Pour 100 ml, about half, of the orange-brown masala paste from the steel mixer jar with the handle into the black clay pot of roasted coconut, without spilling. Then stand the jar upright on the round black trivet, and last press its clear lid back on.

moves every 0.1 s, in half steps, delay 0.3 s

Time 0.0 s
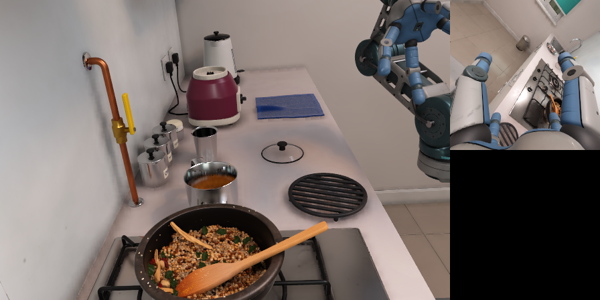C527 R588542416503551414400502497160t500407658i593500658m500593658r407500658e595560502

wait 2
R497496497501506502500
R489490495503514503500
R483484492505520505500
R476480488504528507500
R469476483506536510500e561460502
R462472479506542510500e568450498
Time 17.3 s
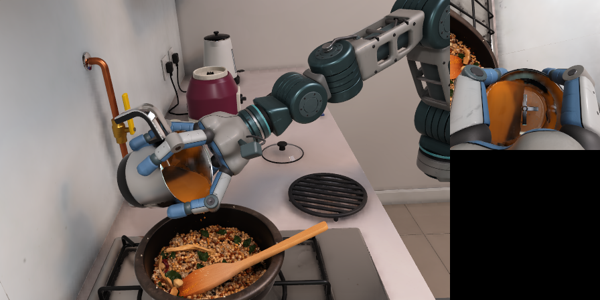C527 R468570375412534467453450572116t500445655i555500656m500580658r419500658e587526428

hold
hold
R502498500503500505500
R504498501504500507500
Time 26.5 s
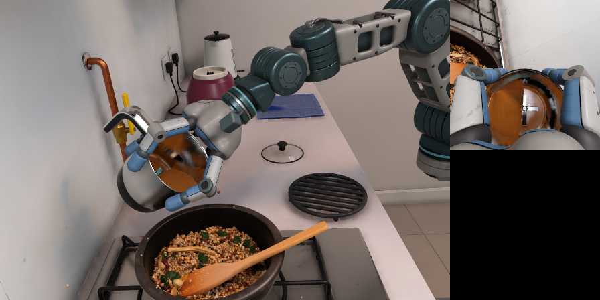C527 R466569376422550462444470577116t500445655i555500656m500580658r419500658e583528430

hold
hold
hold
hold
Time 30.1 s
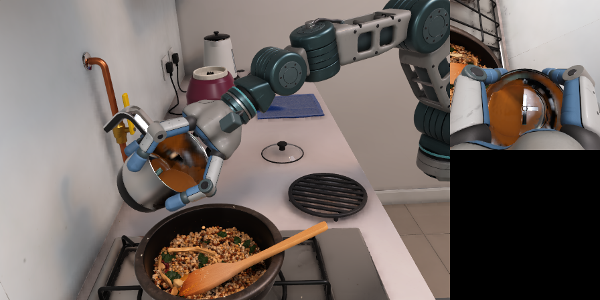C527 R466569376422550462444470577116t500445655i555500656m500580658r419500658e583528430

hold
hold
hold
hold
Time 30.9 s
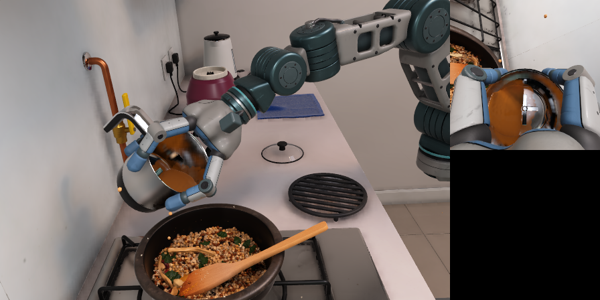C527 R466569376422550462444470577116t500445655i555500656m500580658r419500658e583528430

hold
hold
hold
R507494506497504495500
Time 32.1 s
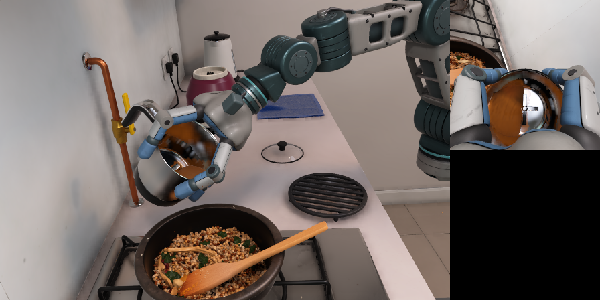C527 R473567381423554467454489588116t500445655i555500656m500580658r419500658e590523433

R575506557481522483500
R582510560483520484500
R584514561485518484500
R582516562485518484500
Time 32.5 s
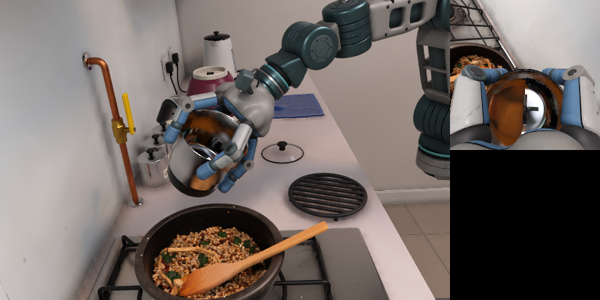C527 R485567391425559471470508595116t500445655i555500656m500580658r419500658e602519440

R582516562485518484500
R582514562485518484500
R584516563485518484500e570502551
R582520560485518484500
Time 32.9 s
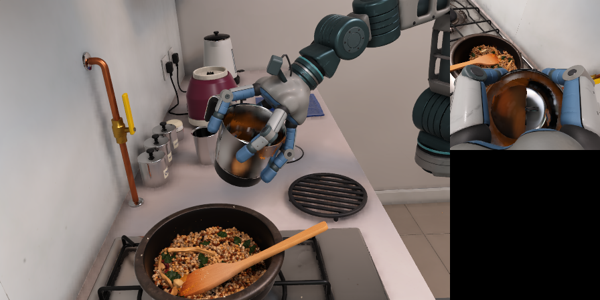C527 R503570404427564474486523596116t500445655i555500656m500580658r419500658e618516450

R580526560485518486500
R577536557487516487500
R574546554487514485500
R566560550487514485500
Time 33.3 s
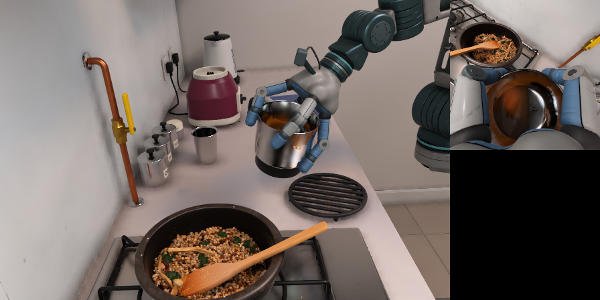C527 R520575418431568476503536593116t500445655i555500656m500580658r419500658e634518461

R556572542491514488500e533508524
R546572533492510490500e514498528
R534566529494508492500e496490534
R523554518e481486528
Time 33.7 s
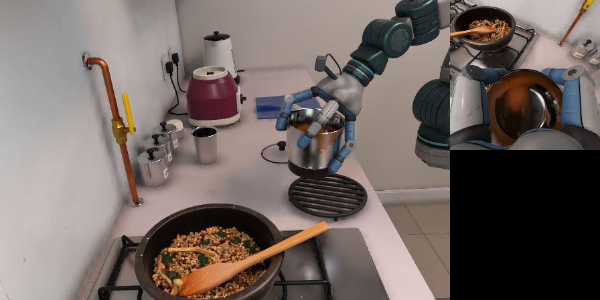C527 R535586429435572476517545588116t500445655i555500656m500580658r419500658e645520467

R513542507499502496500e476486517
R506528501e478490505
R502516500e485496501
R502506500
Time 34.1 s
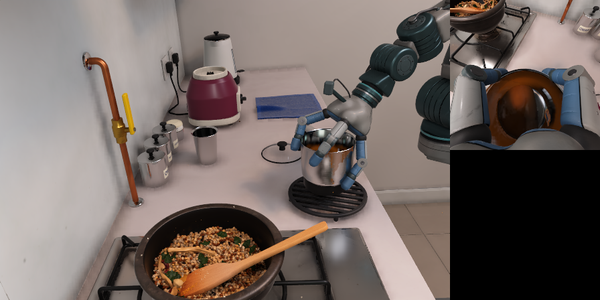C527 R542600434436573476523548585115t500445655i555500656m500580658r419500658e642518473

hold
hold
hold
hold
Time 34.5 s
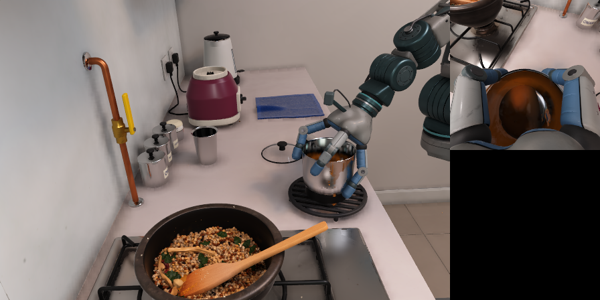C527 R542604434437574476524548585115t500446655i555500656m500580658r419500658e640517473

R500500500
hold
hold
R500500500
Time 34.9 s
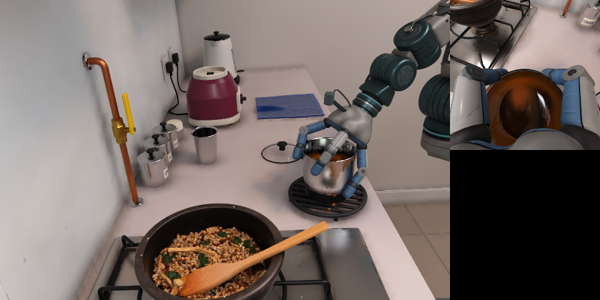C527 R542604434437574476524548585115t500446655i554500656m500580658r419500658e640517473

hold
hold
hold
R500502500t500532493i452500484m500439492r561500493
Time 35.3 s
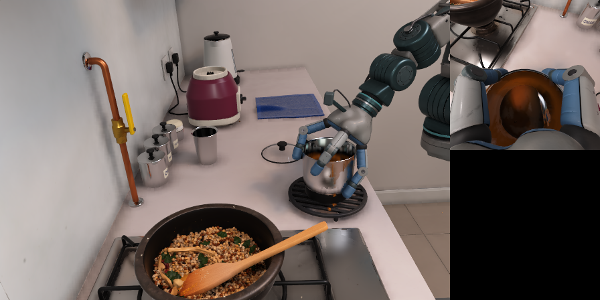C527 R542604434437574476524548585115t500446655i554500655m500580658r419500658e640517473

Rt500515502i471500498m500457500r543500501
Rt500483508i511500508m500491505r510500505
Rt500467503i537500502m500512500r490500500
Rt500462497i539500498m500514499r488500499
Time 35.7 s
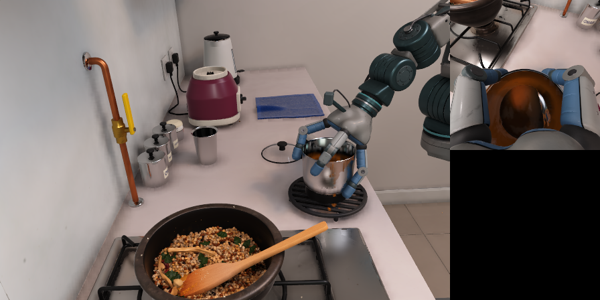C527 R542604434437574476524548585115t500446655i554500656m500580658r419500658e640517473

Rt500475495i530500494m500514497r488500498
Rt500491498i511500497m500506498r494500499
Rt500499500i502500499m500501500r499500500
R502496500t500502500m500498500r502500500
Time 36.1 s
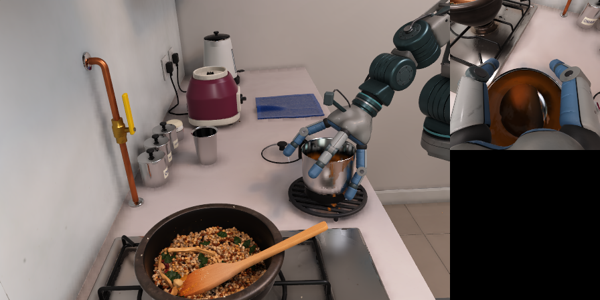C527 R542604434437574476524547585160t500409658i588500659m500592658r409500658e639517472

R511484505
R526470510m500499500r501500500e538504529
R540456515e556506542
R547446517e568508545
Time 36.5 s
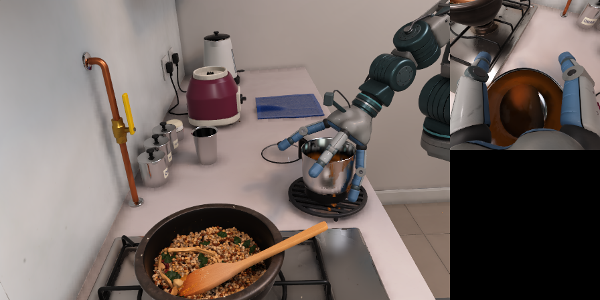C527 R542604434437574476524547585160t500406657i594500657m500594657r406500657e641517473

R548444515e564508542
R543450516e558504532
R534460514e546502521
R523472507e532502514
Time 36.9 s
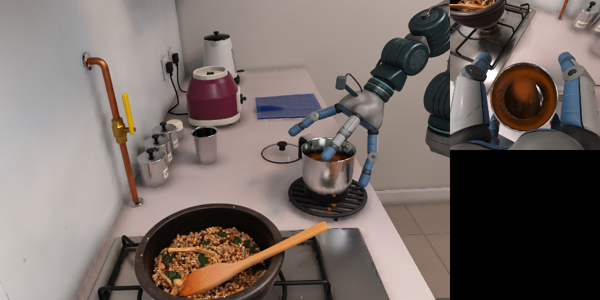C527 R551594438437574477524547585160t500407657i594500657m500594657r407500657e655519483

R510486502e515500506
hold
R500500500
hold
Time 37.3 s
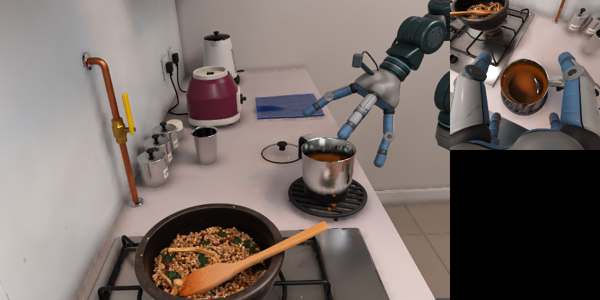C527 R558586440437574477524547585160t500407657i594500657m500594657r407500657e662519486

hold
hold
hold
hold
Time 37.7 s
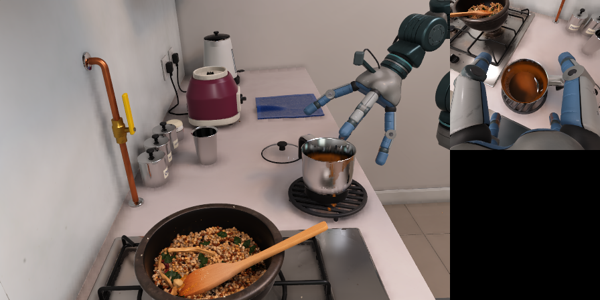C527 R558586440437574476524547585160t500407657i594500657m500594657r407500657e662519486

hold
hold
hold
hold
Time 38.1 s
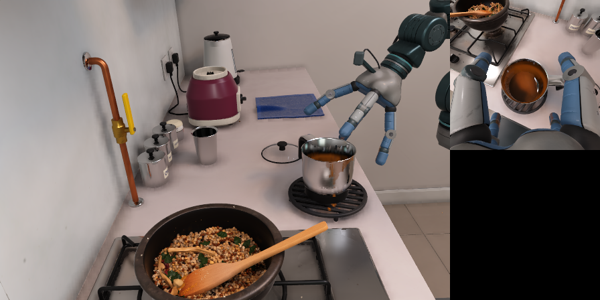C527 R558586440437574476524547585160t500407657i594500657m500594657r407500657e662519486

hold
hold
hold
hold
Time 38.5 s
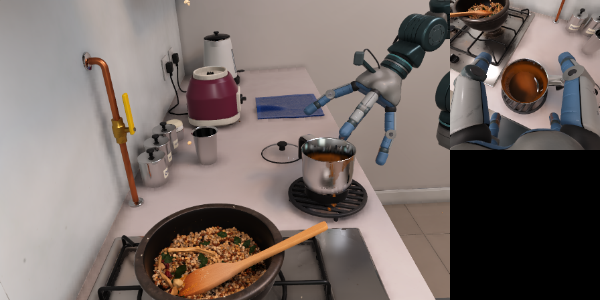C527 R558586440437574476524547585160t500407657i594500657m500594657r407500657e662519486

hold
hold
hold
hold
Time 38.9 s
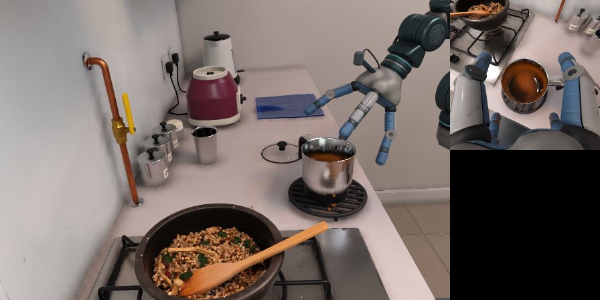C527 R558586440437574476524547585160t500407657i594500657m500594657r407500657e662519486

hold
hold
hold
hold
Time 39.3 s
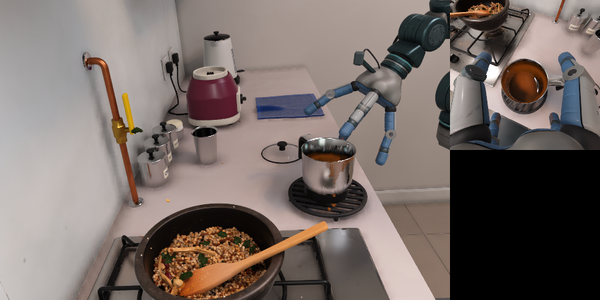C527 R558586440437574476524547585160t500407657i594500657m500594657r407500657e662519486

hold
hold
hold
hold
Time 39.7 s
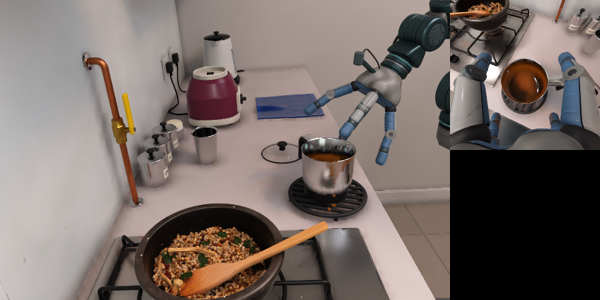C527 R558586440437574476524547585160t500407657i594500657m500594657r407500657e662519486

hold
hold
hold
hold
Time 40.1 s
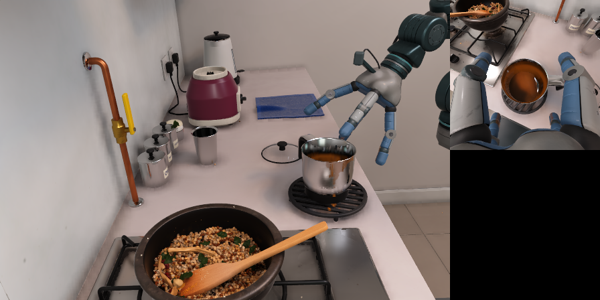C527 R558586440437574476524547585160t500407657i594500657m500594657r407500657e662519486

hold
hold
hold
R500500502t500501500i498500500m500498500r501500500
